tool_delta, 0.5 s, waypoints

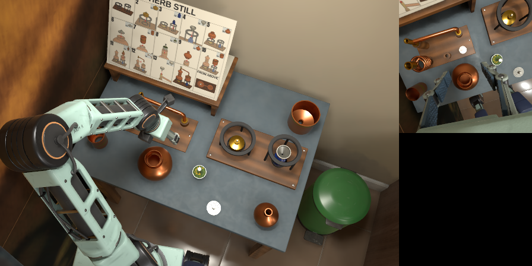R -114 1205 464, 11 98 17, 91 -3 -42, 75. Base. Camera 1416, 0 93 36, 100 0 0

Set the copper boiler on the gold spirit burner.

R423476549489547530510
